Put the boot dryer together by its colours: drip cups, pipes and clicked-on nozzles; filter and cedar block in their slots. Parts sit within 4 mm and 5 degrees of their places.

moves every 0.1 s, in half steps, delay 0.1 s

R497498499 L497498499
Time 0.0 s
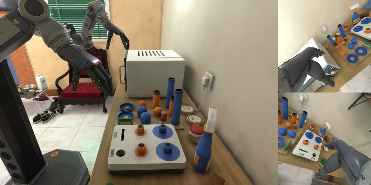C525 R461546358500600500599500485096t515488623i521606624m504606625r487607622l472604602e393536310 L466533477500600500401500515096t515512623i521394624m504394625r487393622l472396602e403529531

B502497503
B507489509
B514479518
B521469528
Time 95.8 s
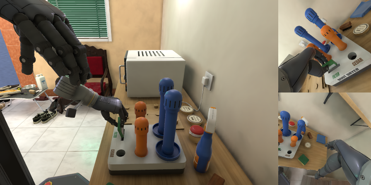C525 R462518312500600500597500475096t515488623i521606624m504606625r487607622l472604602e426490245 L479591372527595516404528500004t515464624i523445626m505445625r490457556l478458551e412574434

L498506504497506495500e482502513
L497508502497508495500
L497508502
L496508500
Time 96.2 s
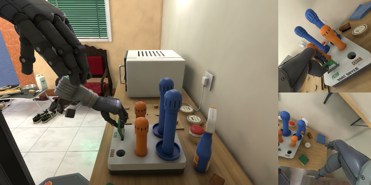C525 R462518312500600500597500475096t515488623i521606624m504606625r487607622l472604602e426490245 L479593372530594513405530503004t515464624i523445626m505445625r490457556l478458551e408575436

L495506499
L495504499498500501500t501475490i497516493
L500504500496500509500
L505506501496498516500
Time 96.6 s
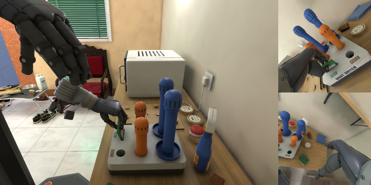C525 R462518312500600501597500475096t515488623i521606624m504606625r487607622l472604602e425490245 L478594371529595513404529503004t514465624i522445626m505446625r490457556l478458551e408575436

L506506503494498517500
L507506505490500515500
L508506507487500514500
L507506508489500513500
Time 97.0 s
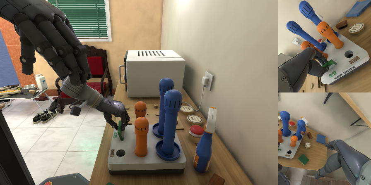C525 R462518312500600500597500475096t515488623i521606624m504606625r487607622l472604602e426490245 L480596372517598507401517501004t514465624i521445625m505446625r490457556l478458551e411574435

L504508507493500511500
L503508505493500508500
L503508505492500507500
L504508507492500507500
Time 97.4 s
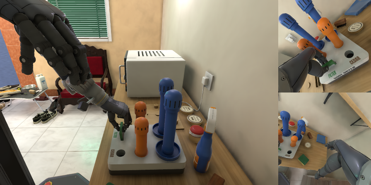C525 R462518312500600500597500475096t515488623i521606624m504606625r487607622l472604602e425490245 L481598372508600501400508500004t514465624i521445625m505446625r490457556l478458551e410574436

L504508507493500508500
L503508505494500506500
L499510503
L497510502
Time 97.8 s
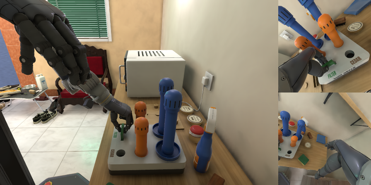C525 R462518312500600500597500475096t515488623i521606624m504606625r487607622l472604602e425490245 L482600373504600497400504500004t514465624i521445625m505446625r490457556l478458551e410574436

L498510501
L498506501
hold
hold
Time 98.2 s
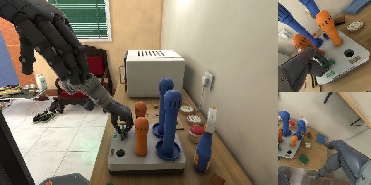C525 R462518312500600500597500475096t515488623i521606624m504606625r487607622l472604602e425490245 L482602373504600497400504500004t514465624i521445625m505446625r490457556l478458551e409574436

hold
hold
L497500502
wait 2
Lt501478491i499514494m501511494
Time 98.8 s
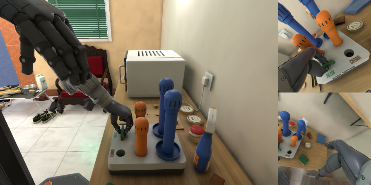C525 R462518312500600500597500475096t515488623i521606624m504606625r487607622l472604602e425490245 L482602373504600497400504500004t514465624i521445625m505446625r490457556l478458551e408574436

Lt500491497i500506498m501504498
L499498503t500501500i500499500m499500500
L498494501t500502500i499498500m499498500
L498484501t500503500i499497500m499497500
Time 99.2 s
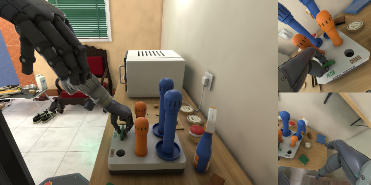C525 R462518312500600500597500475096t515488623i521606624m504606625r487607622l472604602e425490245 L482601373504600497400504500008t514467624i522444626m505444625r490457556l478458551e409574436

L498472501t500503500i499496500m499496500
L498468501t500504500i500493500m500494500r500501504l500501503
L498472501t501502500i501494500m501495500
L498484501i502496500r500502507l501502506
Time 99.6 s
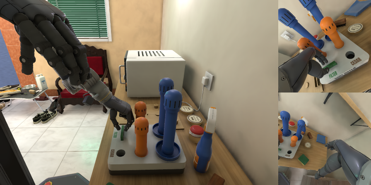C525 R462518312500600500597500475096t515488623i521606624m504606625r487607622l472604602e425490245 L482596373504600497400504500016t514470624i521439626m504439625r490458557l478459552e411574436

Lt501499500m501498500l500501504
Lr500500504l500500503
Lr500500502l500500502
L496494500t500504500i501496499m501495500r500500502
